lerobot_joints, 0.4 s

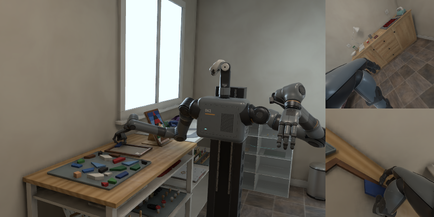R joints -34 21 60 107 18 -76 39, 60 -752 25, 0 0 -100, -4 -100 0, 15, tips 18 25 107, 26 68 109, 6 45 65, -13 42 58. L joints 12 73 23 129 74 -98 34, 480 371 316, 0 0 -100, -100 0 0, 96, tips 17 13 122, 29 -106 123, 6 -107 125, -18 -107 121. Torso joints 624. Base. Camera 1663 438 603, -87 -46 -15, -47 88 3
{"right_j1.pos": -34.2, "right_j2.pos": 21.1, "right_j3.pos": 60.5, "right_j4.pos": 106.6, "right_j5.pos": 18.4, "right_j6.pos": -75.6, "right_j7.pos": 39.3, "right_grip.pos": 15, "right_thumb_x.pos": 17.6, "right_thumb_y.pos": 25.2, "right_thumb_z.pos": 107.0, "right_index_x.pos": 25.9, "right_index_y.pos": 67.9, "right_index_z.pos": 109.1, "right_middle_x.pos": 5.6, "right_middle_y.pos": 44.8, "right_middle_z.pos": 64.9, "right_ring_x.pos": -13.5, "right_ring_y.pos": 42.3, "right_ring_z.pos": 57.9, "left_j1.pos": 11.5, "left_j2.pos": 72.7, "left_j3.pos": 23.0, "left_j4.pos": 128.9, "left_j5.pos": 73.9, "left_j6.pos": -97.6, "left_j7.pos": 33.6, "left_grip.pos": 100, "left_thumb_x.pos": 16.9, "left_thumb_y.pos": 12.7, "left_thumb_z.pos": 121.9, "left_index_x.pos": 29.1, "left_index_y.pos": -106.0, "left_index_z.pos": 123.5, "left_middle_x.pos": 5.6, "left_middle_y.pos": -106.9, "left_middle_z.pos": 124.6, "left_ring_x.pos": -18.0, "left_ring_y.pos": -107.0, "left_ring_z.pos": 121.0, "t1.pos": 624.4, "forward.pos": 0.0, "left.pos": 0.0, "turn_left.pos": 0.0}

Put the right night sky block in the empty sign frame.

{"right_j1.pos": -34.2, "right_j2.pos": 20.7, "right_j3.pos": 60.4, "right_j4.pos": 105.9, "right_j5.pos": 18.2, "right_j6.pos": -74.6, "right_j7.pos": 39.0, "right_grip.pos": 0, "right_thumb_x.pos": 19.0, "right_thumb_y.pos": 27.6, "right_thumb_z.pos": 106.5, "right_index_x.pos": 25.9, "right_index_y.pos": 63.6, "right_index_z.pos": 107.3, "right_middle_x.pos": 5.6, "right_middle_y.pos": 44.8, "right_middle_z.pos": 64.8, "right_ring_x.pos": -13.4, "right_ring_y.pos": 42.4, "right_ring_z.pos": 57.8, "left_j1.pos": 11.6, "left_j2.pos": 72.7, "left_j3.pos": 23.0, "left_j4.pos": 128.9, "left_j5.pos": 73.9, "left_j6.pos": -97.6, "left_j7.pos": 33.6, "left_grip.pos": 100, "left_thumb_x.pos": 16.9, "left_thumb_y.pos": 12.7, "left_thumb_z.pos": 121.9, "left_index_x.pos": 29.1, "left_index_y.pos": -106.0, "left_index_z.pos": 123.5, "left_middle_x.pos": 5.6, "left_middle_y.pos": -106.9, "left_middle_z.pos": 124.6, "left_ring_x.pos": -18.0, "left_ring_y.pos": -107.0, "left_ring_z.pos": 121.0, "t1.pos": 624.5, "forward.pos": 0.0, "left.pos": 0.0, "turn_left.pos": 0.0}
